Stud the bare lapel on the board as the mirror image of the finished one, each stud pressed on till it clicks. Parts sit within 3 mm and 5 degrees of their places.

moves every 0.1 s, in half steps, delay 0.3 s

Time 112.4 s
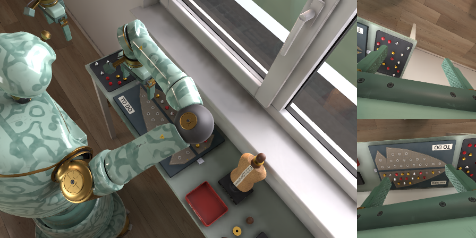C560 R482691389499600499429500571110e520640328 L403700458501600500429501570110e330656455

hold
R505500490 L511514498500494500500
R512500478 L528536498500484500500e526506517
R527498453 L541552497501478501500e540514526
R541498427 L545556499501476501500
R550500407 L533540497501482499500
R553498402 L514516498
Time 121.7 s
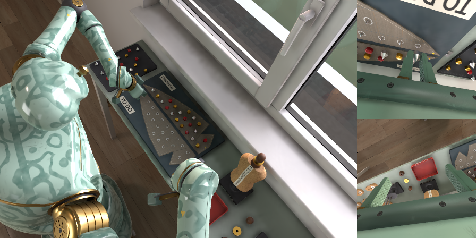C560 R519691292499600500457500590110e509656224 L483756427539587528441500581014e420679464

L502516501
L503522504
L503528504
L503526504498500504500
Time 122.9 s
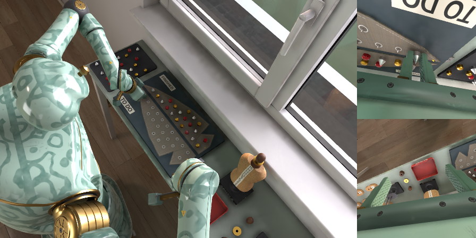C560 R519691292499600500457500590110e509656224 L483760427539588528441500581014e421681463

hold
L500490500
L500484500
L500492500
L500504500
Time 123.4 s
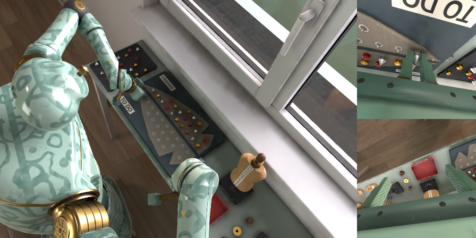C560 R519691292499600500457500590110e509656224 L483759427539588528441500581014e420681463

L500512500
L498514499
L498510499
L500504500500500500511
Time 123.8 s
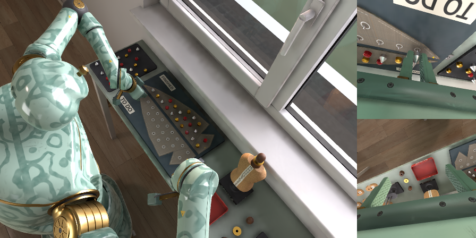C560 R519691292499600500457500590110e509656224 L483759427539588528441500581014e420681463

hold
hold
hold
L497500501499500502500
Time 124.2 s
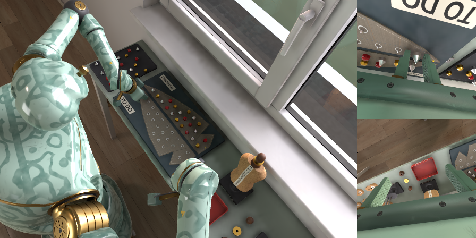C560 R519691292499600500457500590110e509656224 L483760427539588528441500581025e421682463

L497496501492500511500e503480499
L498492499484500521500
L498488499482500527500
L498488499479500527500
L498488499479500527500
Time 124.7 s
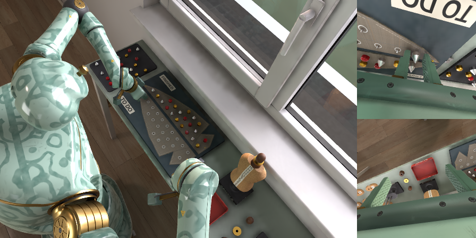C560 R519691292499600500457500590110e509655224 L483759427532592523441500581025e421678463

L498488499482500527500
L499488497481500528500
L499488497480500526500
L496492498487500516500
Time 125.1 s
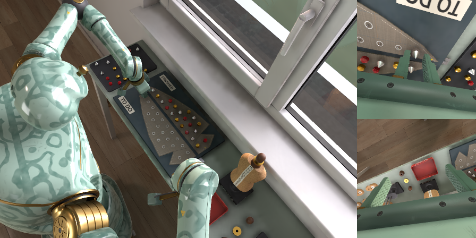C560 R519691292499600500457500590110e509655224 L482757427514598511441500581025e422675463

hold
hold
hold
L500500500500500500475
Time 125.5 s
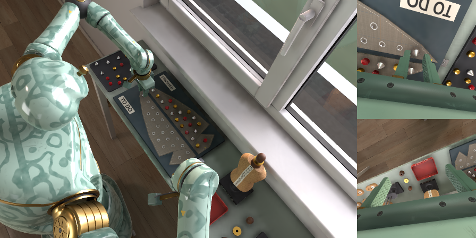C560 R519691292499600500457500590110e509655224 L482755427500600500442500581025e425672462

hold
hold
hold
L500504500
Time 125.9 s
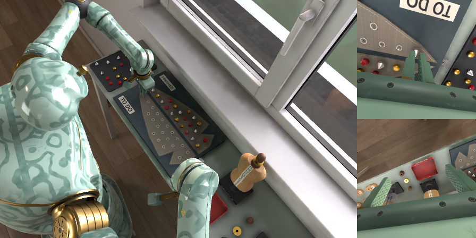C560 R519691292499600500457500590110e509655224 L482755427500600500442500581000e425672462

L498514499
L498520499
L497528501
L497530501
L497530501
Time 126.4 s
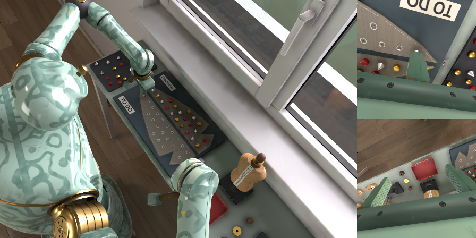C560 R519691292499600500457499590110e509655224 L482756426500600500442500581000e425673462

L497524501
L496514500
L496508500
hold
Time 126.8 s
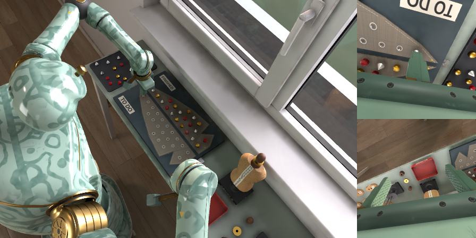C560 R519691292499600500457499590110e509656224 L482756426501600500442500581000e425673462

hold
L498508499
hold
L498504499500500500525
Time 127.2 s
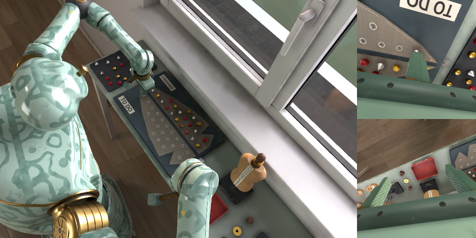C560 R519691292499600500457499590110e509656224 L482756427500600500442500581000e425673462

L498500499
L496492503
L496480512
L490478531
L483482559501500498500
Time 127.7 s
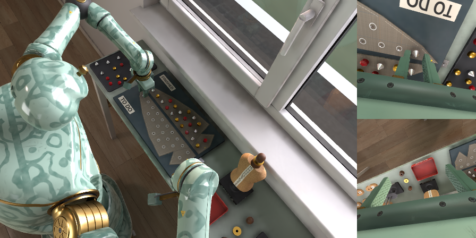C560 R519691292499600500457500590110e509656224 L482755427500600500442500581025e425672462

L476488580502500496500
L472494592505500496500
L470500597505500496500
L470506600504500497500
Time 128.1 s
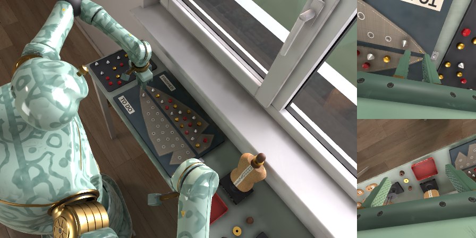C560 R519691292499600500457499590110e509655224 L479752438502600501442500581025e415672464

L471512598504500497500e457506500
L473514594504500497500
L478512577504500497500
L484512552502498496500
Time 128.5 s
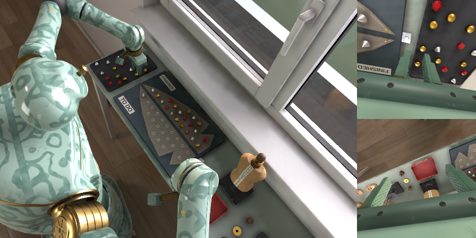C560 R519691292499600500457499590110e509655224 L474752457504600503442500581025e404674465

L491508529
L498502512
hold
hold
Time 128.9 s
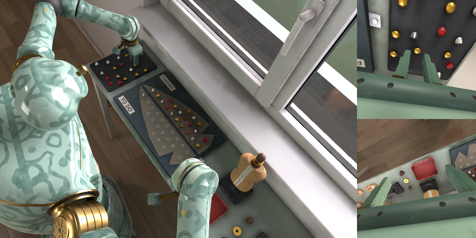C560 R519691292499600500457499590110e509655224 L470755473507600504441501581025e397676465

hold
hold
L501516498
L502534496
L501536498
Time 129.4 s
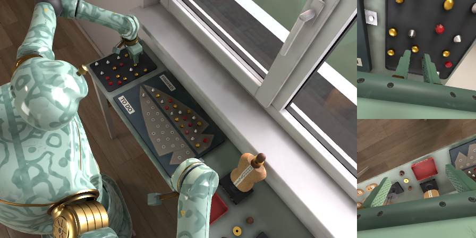C560 R519691292499600500457500590110e509655224 L470755473507600505441500581025e398676465

L502528501
L500518500
L500510500
hold
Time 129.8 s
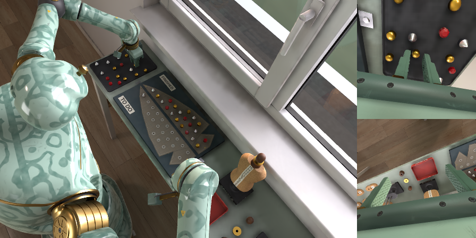C560 R519691292499600500457500590110e509655224 L470762473507600505441500581025e400677465

L500500500
L498498499500500500475
hold
L500500500
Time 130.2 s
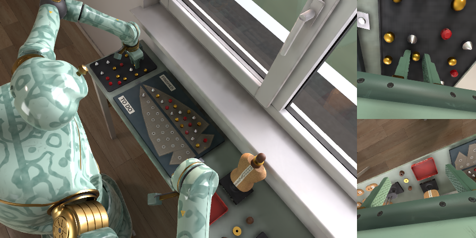C560 R519691292499600500457500590110e509655224 L471764473507600505441500581025e401678465

L500500500
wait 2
L498486499
L499474497
L501460489
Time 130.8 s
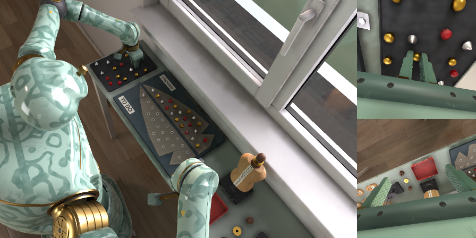C560 R519691292499600500457500590110e509655224 L471764473507600505441500581015e401678465

L503452477
L512456452
L523468426
L531482410e538482502
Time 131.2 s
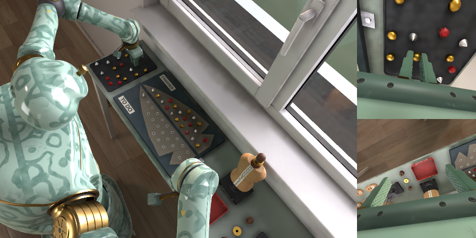C560 R519691292499600500457500590110e509655224 L471759472507600505441500581015e399677465

L535494403500500500500e552482500
L537498400e564486498
L535500399501502498500e568488495
L535504399e578490489
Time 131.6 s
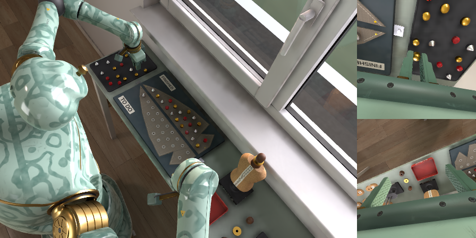C560 R519691292499600500457500590110e509655224 L476751455507600505441500581015e406673465

L536508401
L532512413
L524516429
L513514457
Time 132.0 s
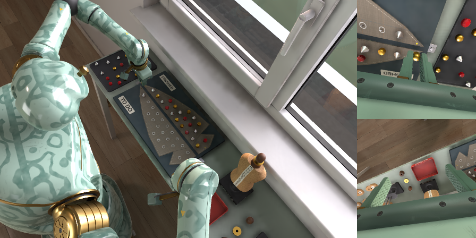C560 R519691292499600500457500590110e509656224 L483752433507600506442499581015e423671463

L506512480
hold
hold
hold
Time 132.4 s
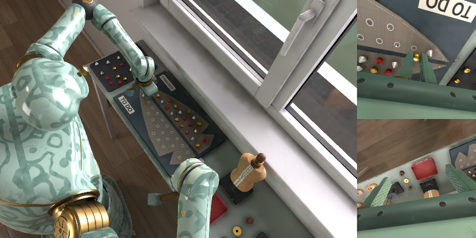C560 R519691292499600500457500590110e509656224 L487755420507600506442499581015e432671460

hold
L498508499
L499518497
L499520497
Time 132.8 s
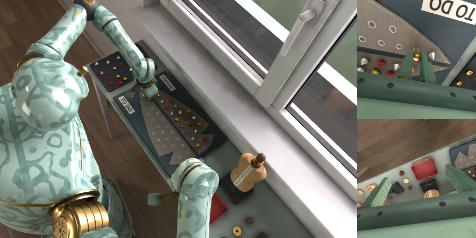C560 R519691292499600500457500590110e509656224 L488756419507600505442500581015e433672459

L498516499
L500516500
L500518500
L500526500
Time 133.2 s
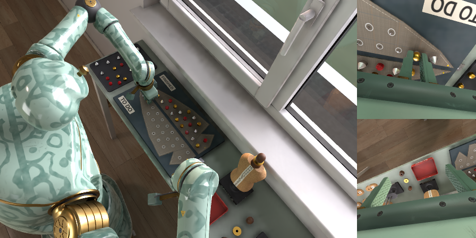C560 R519691292499600500457500590110e509656224 L488759419507600505442500581015e434674459

L499530502
L499528502
L499526502
L499510502
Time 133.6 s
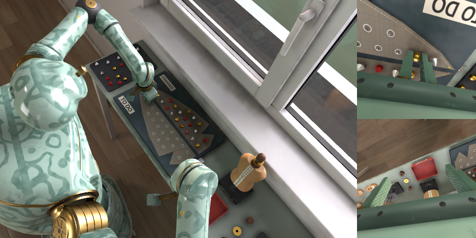C560 R519691292499600500457499590110e509656224 L488761419508600506442500581015e434675459

L497494501
L498490499
hold
hold
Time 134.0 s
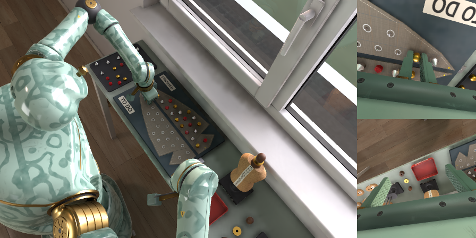C560 R520691292499600500457500590110e509656224 L488761419507600505442500581015e434675459

hold
L500490500500500500510
hold
hold
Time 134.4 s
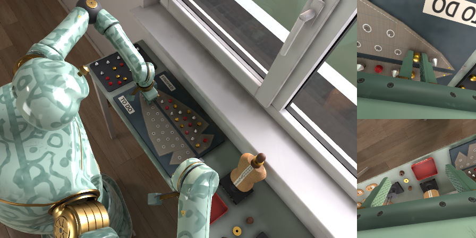C560 R520691292499600500457500590110e509656224 L488761419507600505441500581015e434675459

hold
L498500499
L498492499
L497482501
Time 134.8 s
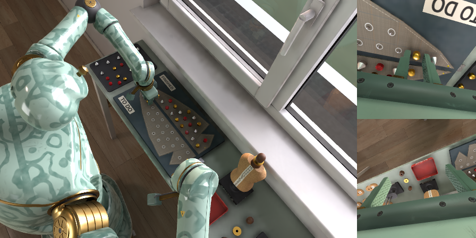C560 R519691292499600500457500590110e509656224 L488759419507600505441500581025e434674459

L495474509
L490468519
L478472543499500502500
L465480567498500504500
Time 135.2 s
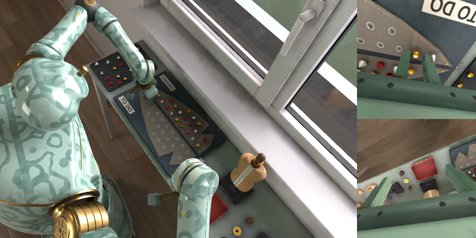C560 R519691292499600500457499590110e509656224 L488757419507600505441500581025e433673459

L455490587495500504500
L452496597495500504500
L451502598497500505500
L451508598499500506500
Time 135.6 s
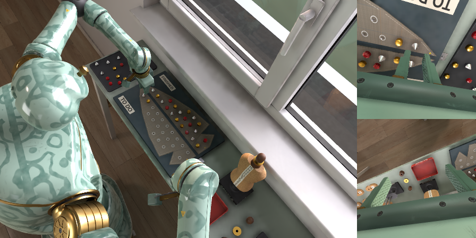C560 R519691292499600500457499590110e509656224 L481752433505600503442501581025e417672464

L453514595497500505500e448508500
L455516587497500505500
L466512566
L479510541501500503500
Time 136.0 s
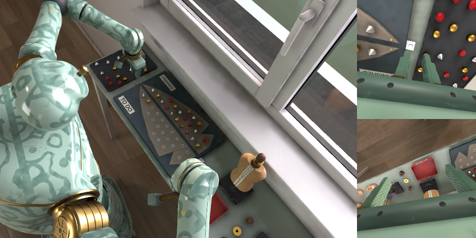C560 R519691292499600500457499590110e509656224 L471753455502600501442501581025e402674465

L492504520
hold
hold
hold
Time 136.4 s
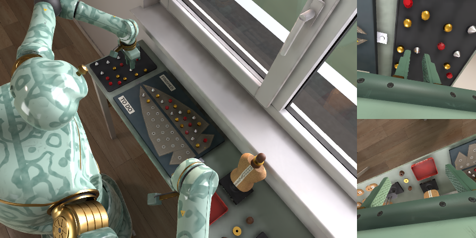C560 R519691292499600500457499590110e509655224 L466756465500600500442500581025e397676465

hold
L499516497
L499532497
L498536499
L498528499
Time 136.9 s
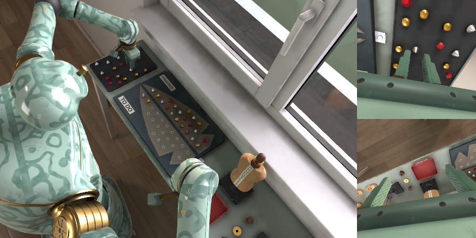C560 R519691292499600500457500590110e509655224 L466757465500600500442500581025e398676465

L498518499
L500510500
hold
hold
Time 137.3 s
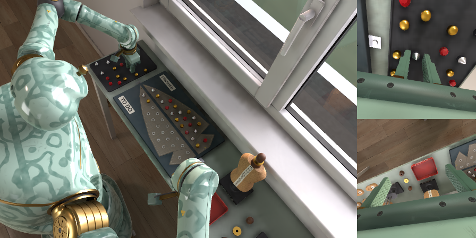C560 R519691292499600500457500590110e509655224 L466763465500600500442500581025e399678465

L498498499500500500475
hold
hold
hold
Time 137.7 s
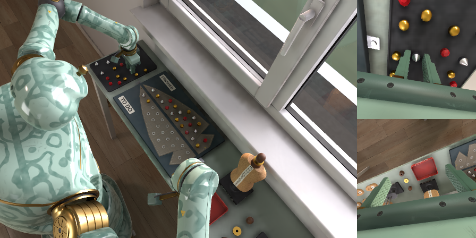C560 R519691292499600500457500590110e509655224 L466764465500600500442500581025e400678465

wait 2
L500488500
L501474498
L504458493
L508452484
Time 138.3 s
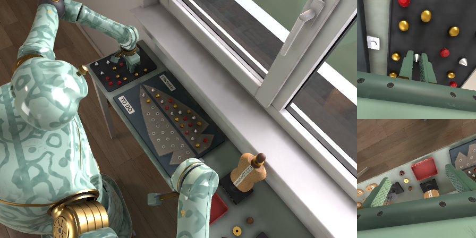C560 R519691292499600500457500590110e509655224 L466763465500600500442500581014e399678465

L520456461
L531468440
L539482426e549482501
L543494418e559482499
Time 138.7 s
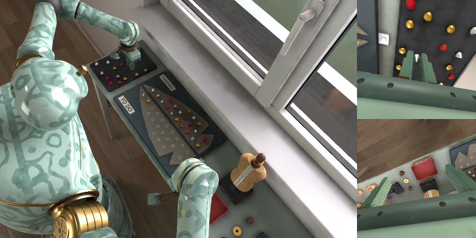C560 R519691292499600500457500590110e509655224 L468754461500600500442500581014e399675465

L544498417e565486496
L544500415e569488493
L543500414e577488486
L544500417
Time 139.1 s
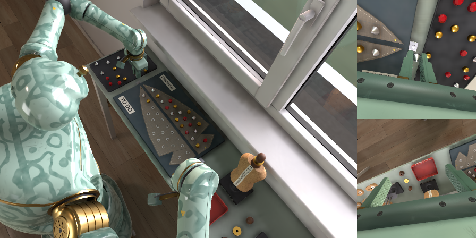C560 R519691292499600500457500590110e509656224 L476752446499600501442499581014e408672465

L544502417499500497500
L541508418
L538512427
L531516442
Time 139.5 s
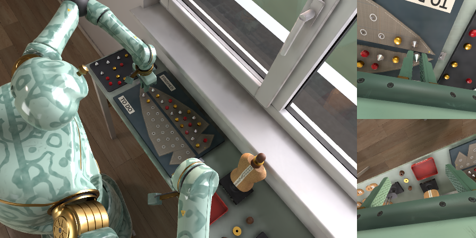C560 R519691292499600500457500590110e509655224 L486752425499600500442499581014e429670461

L517514464
L506508485
L502504496
hold
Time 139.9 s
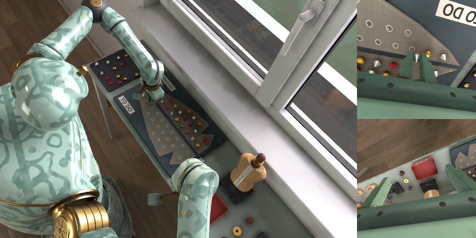C560 R519691292499600500457500590110e509655224 L492755412500600500442500581014e442671455

hold
hold
hold
hold
hold
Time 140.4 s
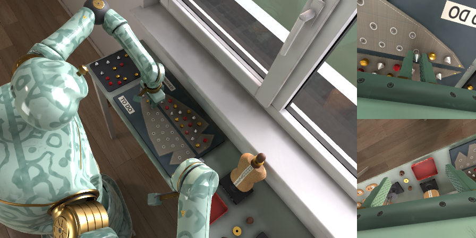C560 R519691292499600500457500590110e509655224 L493756412500600500442500581014e442671455

L497498501
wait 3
L499510497
L499518497
L499518497
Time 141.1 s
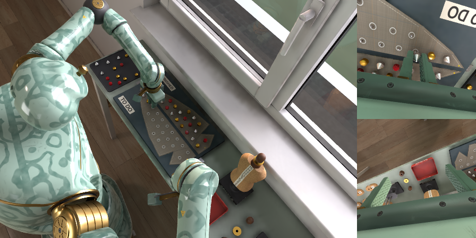C560 R519691292499600500457500590110e509655224 L493756412500600500442500581014e442671455

L500516500
L500518500
L498518499
L497522501
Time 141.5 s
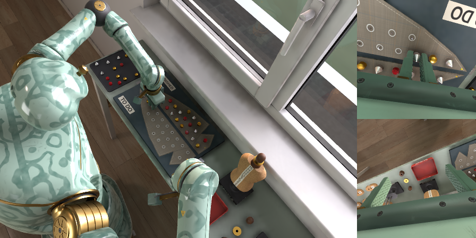C560 R519691292499600500457500590110e509655224 L493760411500600500442500581014e443674455

L497530501
L497528501
L497526501
L497510501
